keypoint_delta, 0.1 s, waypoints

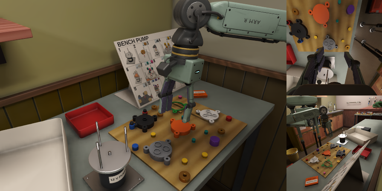R 80 292 450, -10 99 -9, 68 0 -73, 60. Base. Camera 1237, -1 47 88, 100 2 0

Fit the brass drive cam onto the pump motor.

R507543459516500486488500516 B500501500
